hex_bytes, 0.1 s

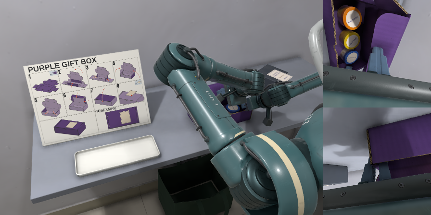R 340 681 869, -24 71 66, -93 2 -36, 9. L 215 581 821, -27 66 71, -23 -76 61, 0. Base. Camera 1569, -1 62 78, 100 1 0

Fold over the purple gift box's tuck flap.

800800800800800800F078058007FF80E7FD7FAFCE800800800
